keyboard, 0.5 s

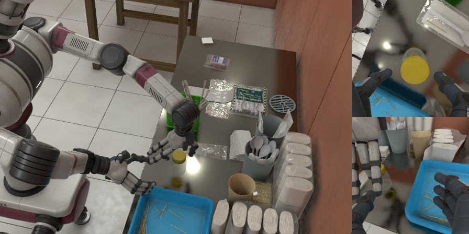R -41 1139 829, 90 42 10, 12 -2 -99, 101, tips 0 -70 142, 23 49 147, 0 49 146, -23 48 146. L 66 1172 946, -5 100 6, 96 4 27, 73, tips 0 51 145, 23 -103 129, 0 -40 147, -23 -112 120. Camera 1272, 4 72 70, 100 -5 0

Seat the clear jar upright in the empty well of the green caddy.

R> a5 r6 s17 q1 j2 x19 thumb 0 -3 0 L> r2 i2 q17 x20 thumb 0 -5 0 index 0 0 1 middle 0 14 -1 ring 0 1 0
